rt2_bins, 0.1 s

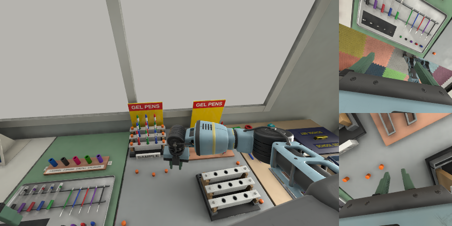R 458 -153 59, -1 0 -100, -37 -93 1, 32. L 327 382 237, 1 1 -100, 0 -100 -1, 110. Base. Head -16 36. Camera 119 -24 648, 78 -22 -59, -27 -96 0

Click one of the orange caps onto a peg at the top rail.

0 133 137 123 129 128 144 180 128 128 128 128 128 128 0 128 128 128 128 128
